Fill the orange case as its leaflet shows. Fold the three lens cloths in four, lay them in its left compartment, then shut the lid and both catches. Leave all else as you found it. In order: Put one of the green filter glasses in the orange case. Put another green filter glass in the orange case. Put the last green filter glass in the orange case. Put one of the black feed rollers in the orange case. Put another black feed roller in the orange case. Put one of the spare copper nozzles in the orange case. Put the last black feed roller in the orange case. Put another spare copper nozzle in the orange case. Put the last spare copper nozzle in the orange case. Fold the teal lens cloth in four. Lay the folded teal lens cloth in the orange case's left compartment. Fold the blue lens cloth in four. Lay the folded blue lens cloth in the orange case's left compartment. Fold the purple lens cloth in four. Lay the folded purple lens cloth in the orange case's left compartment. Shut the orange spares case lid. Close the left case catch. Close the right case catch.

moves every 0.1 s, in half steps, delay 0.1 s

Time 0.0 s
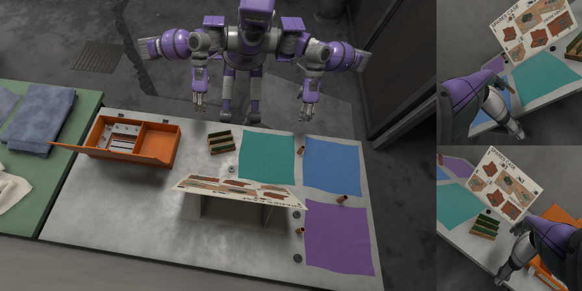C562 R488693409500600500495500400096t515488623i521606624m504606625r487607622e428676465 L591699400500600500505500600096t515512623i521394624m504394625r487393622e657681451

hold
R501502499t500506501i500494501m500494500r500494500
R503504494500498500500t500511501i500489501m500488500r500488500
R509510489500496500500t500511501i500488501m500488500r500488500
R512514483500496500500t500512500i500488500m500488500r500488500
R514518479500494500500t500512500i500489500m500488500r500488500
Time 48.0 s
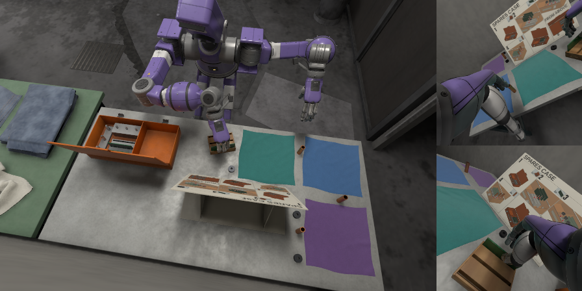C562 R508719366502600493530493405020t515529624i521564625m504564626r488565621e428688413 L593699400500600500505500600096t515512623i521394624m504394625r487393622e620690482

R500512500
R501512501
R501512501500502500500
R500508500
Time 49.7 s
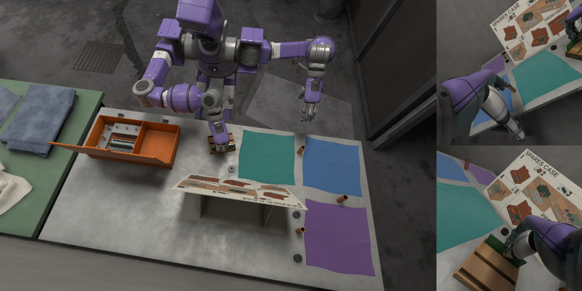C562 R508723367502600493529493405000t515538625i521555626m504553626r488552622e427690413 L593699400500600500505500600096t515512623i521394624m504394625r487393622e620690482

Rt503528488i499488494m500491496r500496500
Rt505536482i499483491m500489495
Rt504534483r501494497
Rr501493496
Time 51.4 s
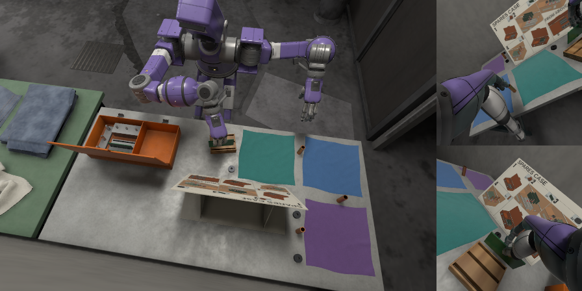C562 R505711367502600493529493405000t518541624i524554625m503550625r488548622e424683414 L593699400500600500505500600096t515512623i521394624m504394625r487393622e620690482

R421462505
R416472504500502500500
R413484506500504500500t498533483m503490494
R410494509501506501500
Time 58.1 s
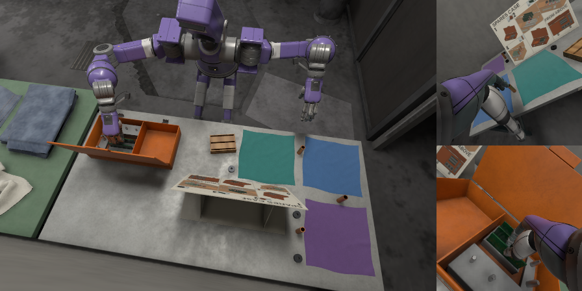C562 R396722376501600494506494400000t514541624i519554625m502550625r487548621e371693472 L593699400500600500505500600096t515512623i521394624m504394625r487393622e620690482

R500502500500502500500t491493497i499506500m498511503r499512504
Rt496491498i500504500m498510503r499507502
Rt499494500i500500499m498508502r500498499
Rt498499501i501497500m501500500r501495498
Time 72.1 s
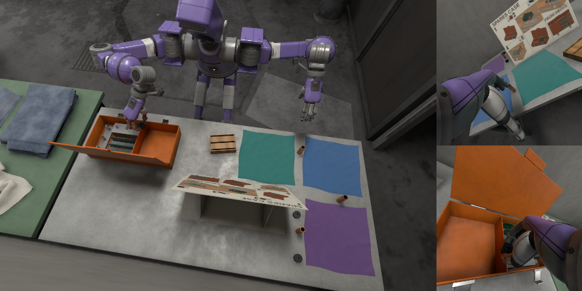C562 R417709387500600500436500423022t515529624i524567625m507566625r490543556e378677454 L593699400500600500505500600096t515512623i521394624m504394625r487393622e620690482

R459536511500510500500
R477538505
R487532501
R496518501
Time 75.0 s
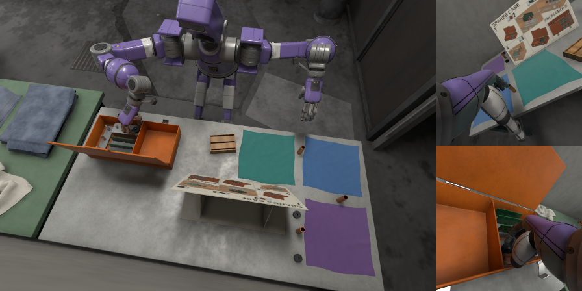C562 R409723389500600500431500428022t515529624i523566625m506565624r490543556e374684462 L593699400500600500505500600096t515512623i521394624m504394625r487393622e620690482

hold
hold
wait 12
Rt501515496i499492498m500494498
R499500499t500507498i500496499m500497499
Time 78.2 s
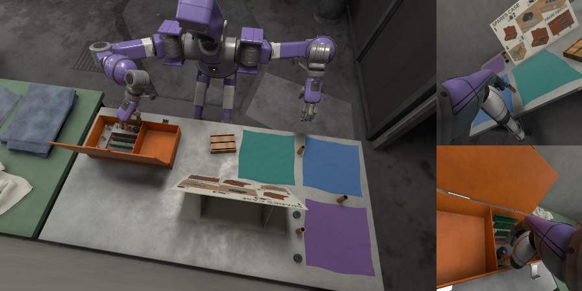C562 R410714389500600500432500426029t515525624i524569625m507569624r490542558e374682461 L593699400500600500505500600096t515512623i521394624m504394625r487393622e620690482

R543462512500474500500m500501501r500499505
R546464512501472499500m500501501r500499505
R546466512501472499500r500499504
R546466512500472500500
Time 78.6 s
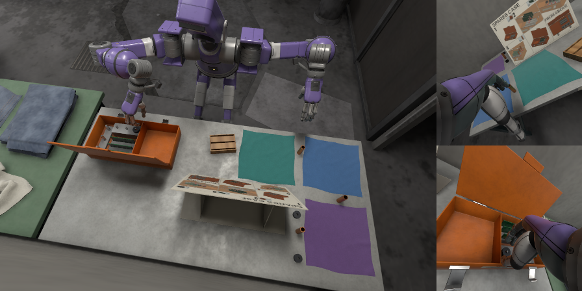C562 R419706392500600500448500415032t515524624i524570625m507571625r490541564e375679459 L593699400500600500505500600096t515512623i521394624m504394625r487393622e620690482

R549466512500472500500
R549468512500470500500
R543470512500474500500e506480495
R536474510500478500500
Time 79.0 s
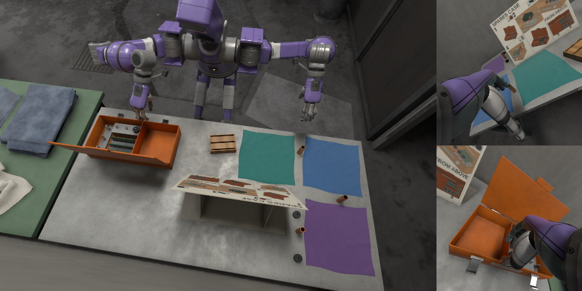C562 R429699394499600500467500406032t515523624i524570625m507571625r490541566e377676457 L593699400500600500505500600096t515512623i521394624m504394625r487393622e620690482

R528480507501484499500
R518486505501488499500
R508494503
hold
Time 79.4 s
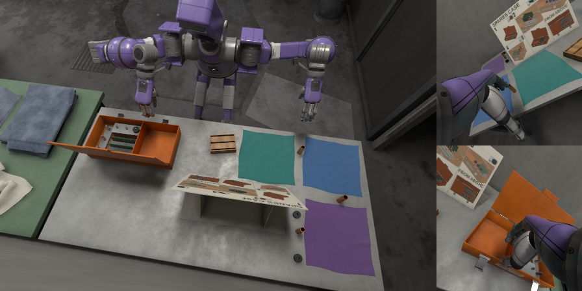C562 R434695396499600500477500403032t515523624i524570625m507571625r490541566e378672456 L593699400500600500505500600096t515512623i521394624m504394625r487393622e620690482

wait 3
Li501500500r500508501
Li502500500m501500500r500538496
Li502500500m502500500r502563471
Lr502554450
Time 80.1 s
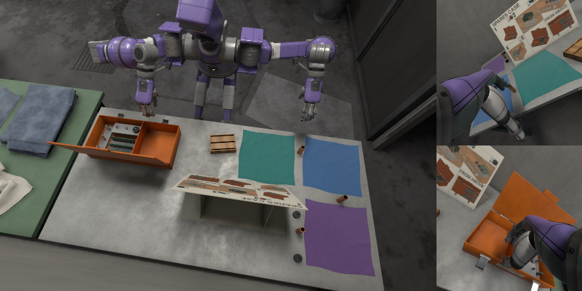C562 R434695396500600500477500403032t515523624i524570625m507571625r490541566e378672456 L593699400500600500505500600096t515512623i522395624m504394625r487407623e620690482

Lr503528454
Lr501505473
hold
Lr500499495
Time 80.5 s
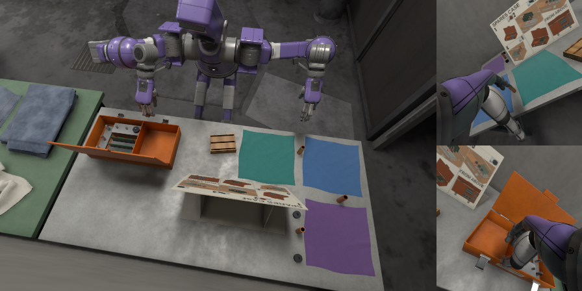C562 R434695396500600500477500403032t515523624i524570625m507571625r490541566e378672456 L593699400500600500505500600096t515512623i523394624m506394625r490461571e620690482

B501502501
B505506504
B511513508
B516520513
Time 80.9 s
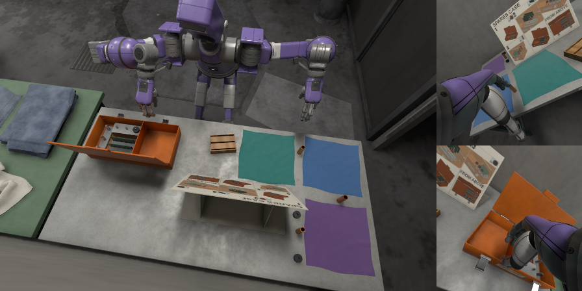C562 R435695395500600500478500402032t515523624i524570625m507571625r490541566e379672454 L594698400500600500505500600096t515512623i523394624m506394625r490460566e621690481

B520527516
B524531519
B527534521
B527535521
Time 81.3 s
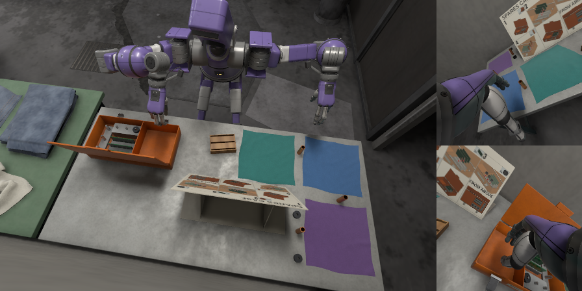C562 R450695383500600500482500402032t515523624i524570625m507571625r490541566e391672439 L608698395500600500500500600096t515512623i523394624m506394625r490460566e632690477

B527535521
B526534521
B523530519
B520525516
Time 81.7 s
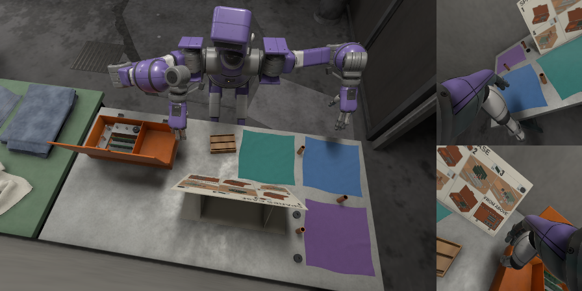C562 R471695366500600500488500401032t515523624i524570625m507571625r490541566e408672420 L628699388500600500494500600096t515512623i523394624m506394625r490460566e646690473

B515519512
B510513508
hold
hold
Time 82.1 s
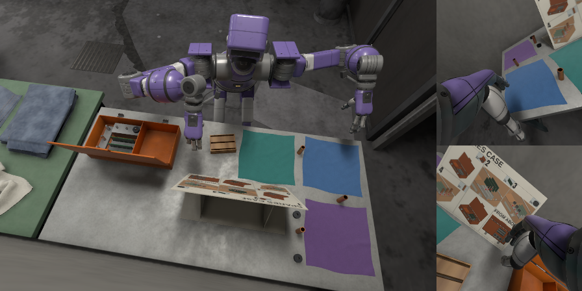C562 R484695357499600501492501400032t515523624i524570625m507571625r490541566e419672408 L640699385500600500490500600096t515512623i523394624m506394625r490460566e655690470

hold
hold
R503500497
hold
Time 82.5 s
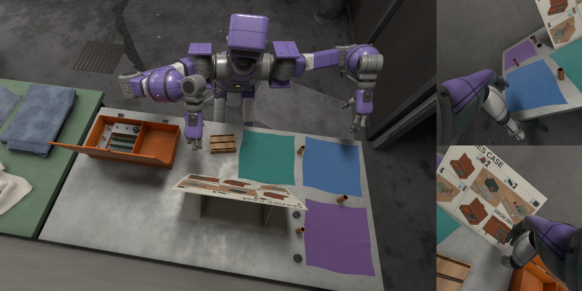C562 R483695358500600500492500400032t515523624i524570625m507571625r490541566e419672408 L640698386500600500490500600096t515512623i523394624m506394625r490460566e655690470

hold
hold
L493500490500502500500t500495501i501508501m500505500
L487502480t500490501i501514501m500511500
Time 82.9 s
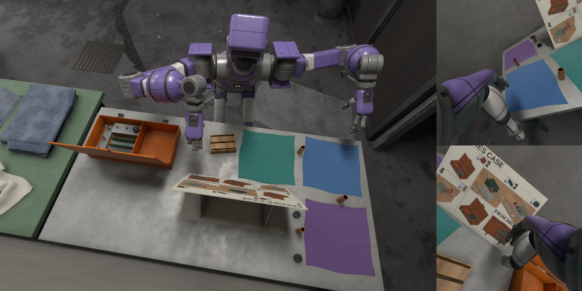C562 R484695357500600500492500400032t515523624i524570625m507571625r490541566e419672408 L640699385500600500490500600096t515512623i523395624m506394625r490460566e655690470

L477504467500504500500t500489501i500514501m500512500
L468504456500506500500t500487500i500512500m500512500
L460504445500508500500t500488500i500511500m500512500
L457504439500508500500t500487500i500511500m500512500
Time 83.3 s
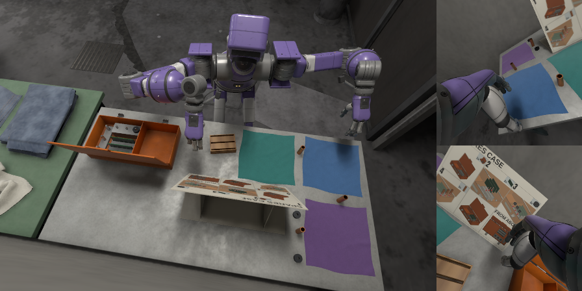C562 R484695357500600500492500400032t515523624i524570625m507571625r490541566e419672408 L634699377500600501494499600072t515498624i524413626m506409625r490460566e656689463

L456504435500508500500t500487500i500510500m500512500
L456504435499510501500t500490500i500505500m500507500
L453506434499510501500t500497500i500504500m500505500
L454506436499508499500t500498500m500504500
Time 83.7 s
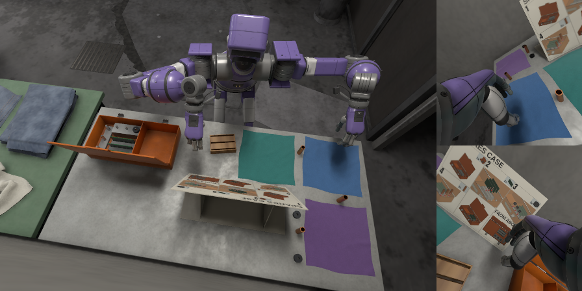C562 R484695357500600500492500400032t515523624i524570625m507571625r490541566e419672408 L625700364500600501501499600046t515483624i524423626m506421625r490460566e657687448

L454504436499508499500t500498500i500503500m500502500
L454504436500510500500t500490499i500506499m500505499r500500498
L456504435499510501500t500499500i500501500m500501500r501500500e483494431
L457506436497508500500i500498500r500500501e481492436
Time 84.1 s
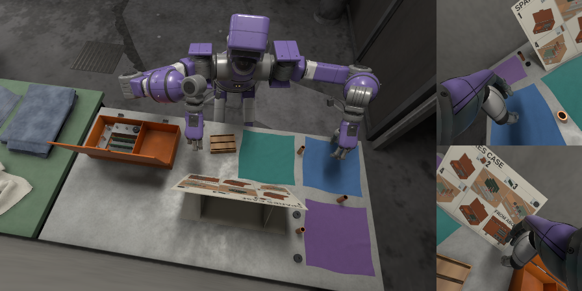C562 R484695357499600500492500400032t515523624i524570625m507571625r490541566e420672408 L615701350500600501507499600037t515478624i524428625m506426625r490460565e655686431

L456504437499508499500r500500501e476494435
L454504436500510500500e473496435
L455504433499510501500
L454506436497508500500
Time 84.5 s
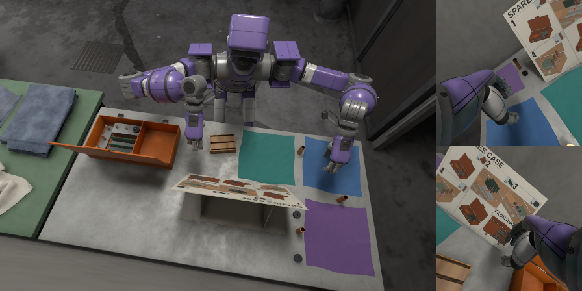C562 R484695357500600500492500400032t515523624i524570625m507571625r490541566e419672408 L606702336500600501514499599042t515482624i524425625m506425625r490460566e649685417

L454506436499508499500
L454506436500508500500
L456510435499508501500
L459514435497506500500
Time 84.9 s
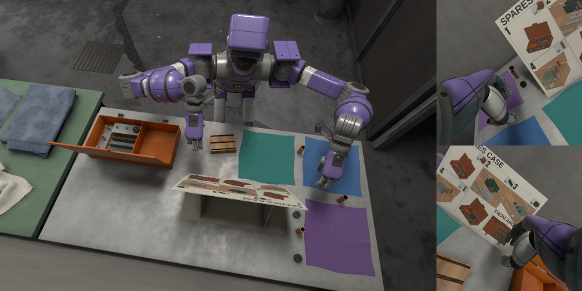C562 R484695357500600500492500400032t515523624i524570625m507571625r490541566e420672408 L596703322500600501520499598042t515482624i524425625m506425625r490460566e641685404

L462520435499506499500
L464526438
L464530435497502500500e455500460
L466530436497502500500e451500458
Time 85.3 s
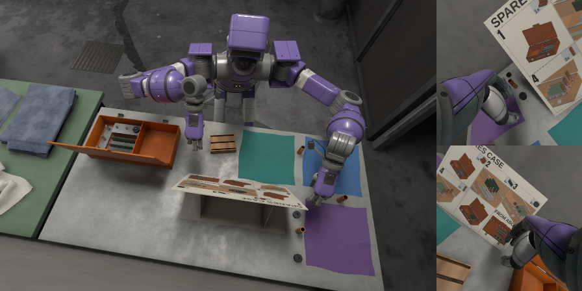C562 R484695357499600500492500400032t515523624i524570625m507571625r490541566e420672408 L588708308500600501524499597042t515482624i524425625m506425625r490460566e631685393

L470534444499502501500
L474542454499502501500
L481550468
L491552484
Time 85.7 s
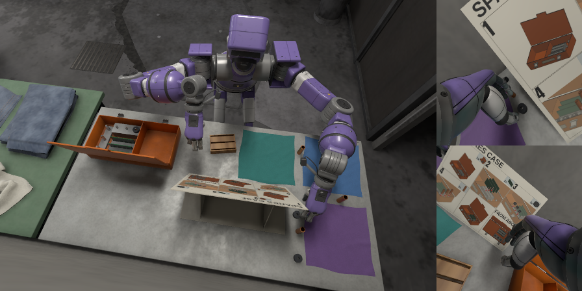C562 R484695357500600500492500400032t515523624i524570625m507571625r490541566e420673408 L582716297500600501525500597042t515482624i524425625m506425625r490460566e621687385

L497544494
L499532499
L499518499
L500504500
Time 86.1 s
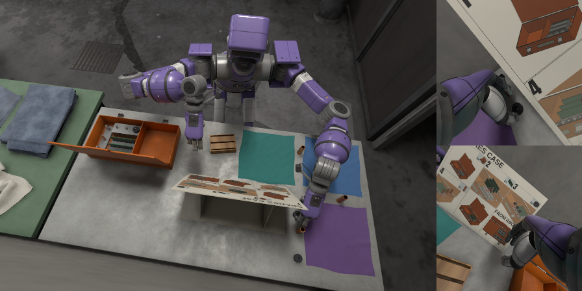C562 R484695357500600500492500400032t515523624i524570625m507571625r490541566e420673408 L581725296500600500525500597042t515482624i524425625m506425625r490460566e620692384

hold
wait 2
L500502500
L500504500
L500506497
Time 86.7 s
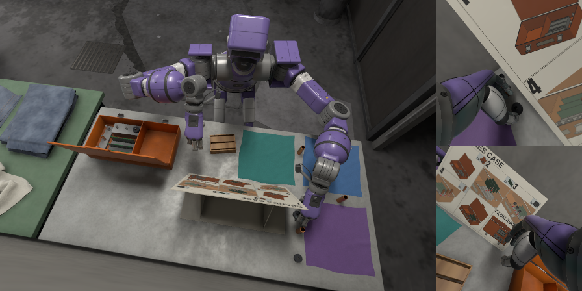C562 R484695357500600500492500400032t515523624i524570625m507571625r490541566e420673408 L581725296500600500525500597042t515482624i524425625m506425625r490460566e620692385

L500510497
L500512497
L500512497
L500510497
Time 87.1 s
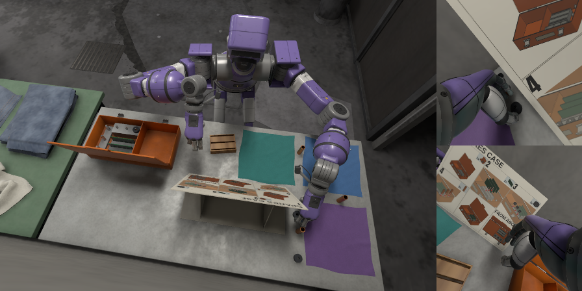C562 R484695357500600500492500400032t515523624i524570625m507571625r490541566e420673408 L581727295500600500525500597042t515482624i524425625m506425625r490460566e620693384

L499512499
L499512499
L501512499
L501512499
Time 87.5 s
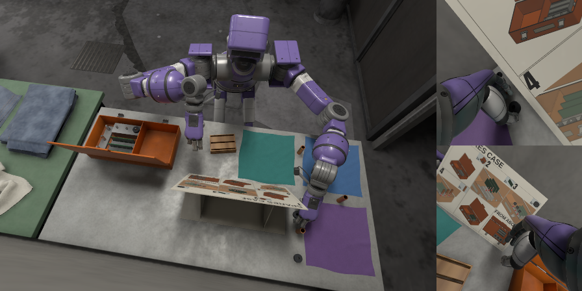C562 R484695357500600500492500400032t515523624i524570625m507571625r490541566e420673408 L581729295500600500525500597042t515482624i524425625m506425625r490460566e620694384

L500512497
L500512497
L499512499
L500510500
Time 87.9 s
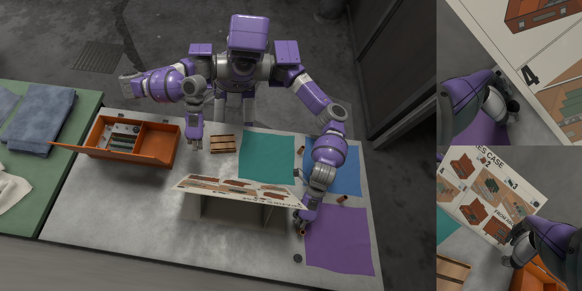C562 R484695357500600500492500400032t515523624i524570625m507571625r490541566e420673408 L581732294500600500525500597042t515482624i524425625m506425625r490460566e620695384

L500510500
L500512500
L500510500
L500506500
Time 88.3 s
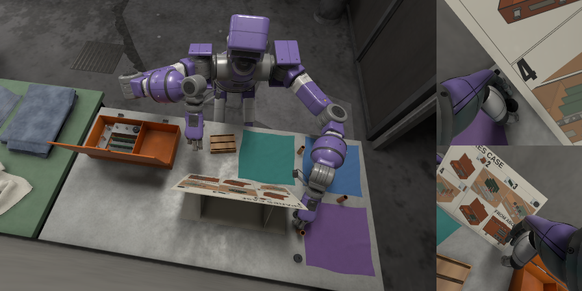C562 R484695357500600500492500400032t515523624i524570625m507571625r490541566e420673408 L581734294500600500525500597042t515482624i524425625m506425625r490460566e620696384

L500500500
hold
hold
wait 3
Lt500495500i500504500m501504500
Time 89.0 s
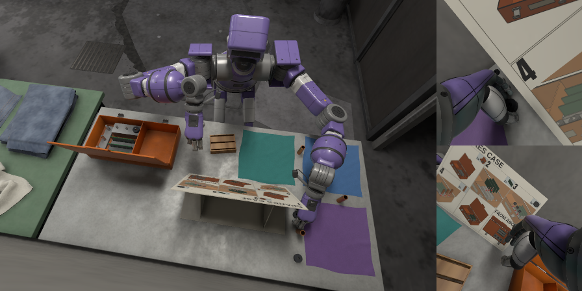C562 R484695357500600500492500400032t515523624i524570625m507571625r490541566e420673408 L581734294500600500525500597042t515482624i524425625m506425625r490460566e620697384

L500498500t500490500i500510500m501509500
Lt500488500i500512500m500512500
Lt500496499i500502499m500502499
Lt501489497i499504498m499505498r500500498
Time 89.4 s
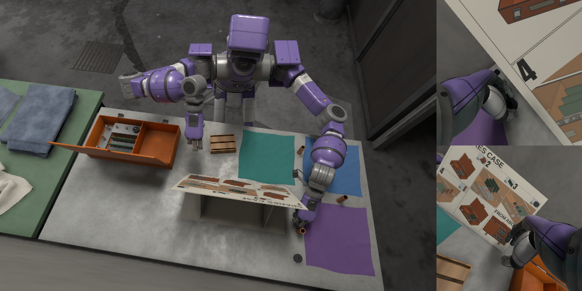C562 R484695357500600500492500400032t515523624i524570625m507571625r490541566e420673408 L581734294500600500525500597025t515474625i524434626m506434626r490460566e620696384

Lt501482494i499506497m500507496r500500497
Lt501482495i499509498m500509497r500500497
Lr500500497
Lm499509497r500500497
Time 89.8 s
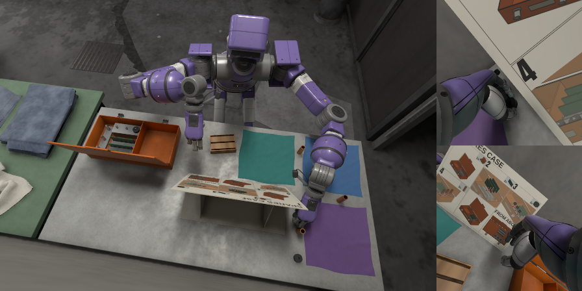C562 R484695357500600500492500400032t515523624i524570625m507571625r490541566e420673408 L581734294500600500525500597022t515471623i524434625m506433625r490460563e620696384

Lr500500497
L500498500t500489497i499506499m500507498r500500497
R496500501 L501488501t500490498i499505499m500506498r500499497
R493500504 L501472501
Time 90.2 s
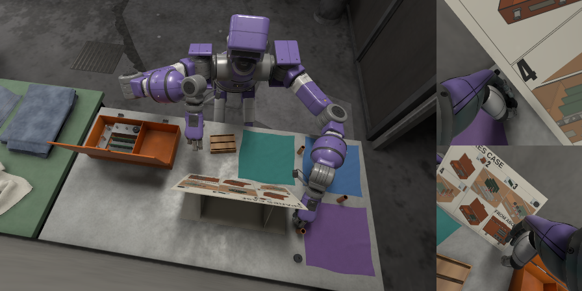C562 R484695357500600500492500400032t515523624i524570625m507571625r490541566e420673408 L581734294500600500525500597022t515471624i524434625m506433625r490460559e620696384

R487500507 L501454507m500506498r500499498
R483500508 L502442514
R481500509 L503438530
R478500509500498500500 L504434545t500489497r500499499
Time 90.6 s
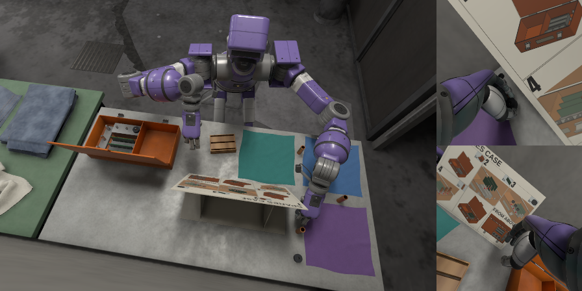C562 R481695358500600500492500400032t515523624i524570625m507571625r490541566e418673410 L581725296500600500525500597023t515472624i524434625m506433625r490458557e621693385

R477500510 L502434555t500488497
R475500512 L500436559t501486496i499506498m500507497
R475500512 L498440562t501484495i499507498m500508497e530472524
R477500510e486506526 L495448565t501483495i499508498m500509497e526472525
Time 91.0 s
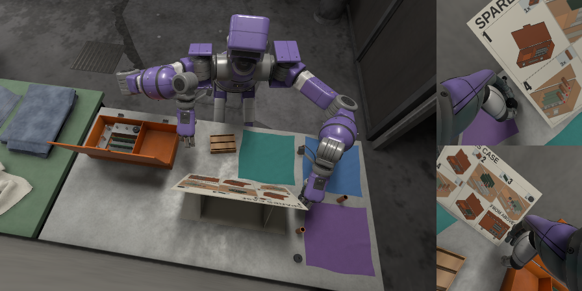C562 R476695361500600500493500400032t515523624i524570625m507571625r490541566e415675415 L582710308500600499525501597022t515471624i524435625m506434625r490457556e627688389

R477498510500498500500 L485462569501496499500t501482495i499509498m500510497e523482522
R477498510 L473472574501492499500e519484521
R475502512e489508524 L466488578503492500500
R474500510 L463490578501492501500
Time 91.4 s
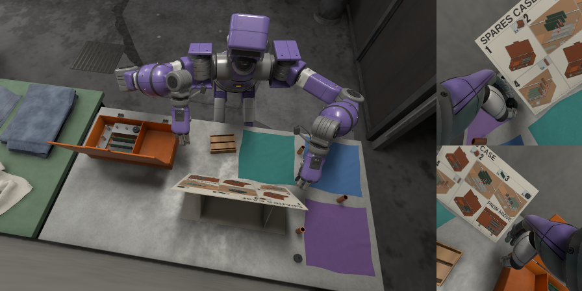C562 R471695363500600500494500400032t515523624i524570625m507571625r490541566e412676420 L578702323500600499521501598022t515471624i524435625m506434625r490457556e633684395

R476500509 L461494579503490500500e509488510
R477498510 L463488578503490500500
R480500511500498500500 L466490572503492500500
R483500508 L469492561503492500500
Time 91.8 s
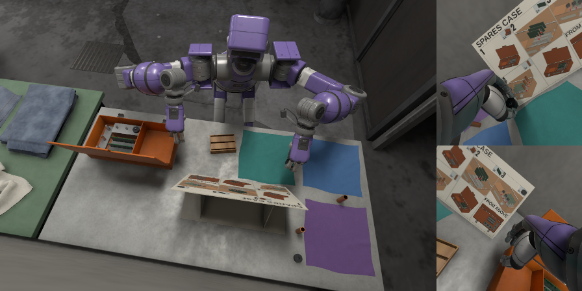C562 R466695365500600500494500400032t515523624i524570625m507571625r490541566e409679425 L570701340500600500515500599022t515471624i524435625m506434625r490457556e635682397

R486500505 L477494546500494500500
R490500504 L483496532500496500500
R494500503 L491498517
hold
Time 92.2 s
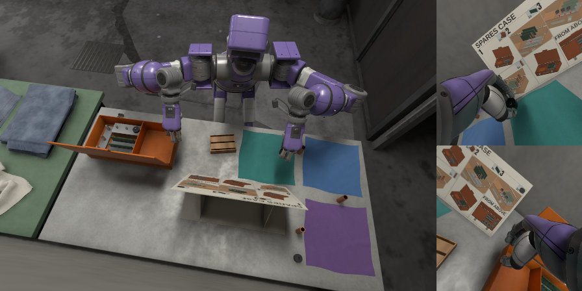C562 R463695366500600500495500400032t515523624i524570625m507571625r490541566e408680429 L566700349500600499510501599022t515471624i524435625m506434625r490457556e635680397

hold
hold
hold
B499497494
B499492484
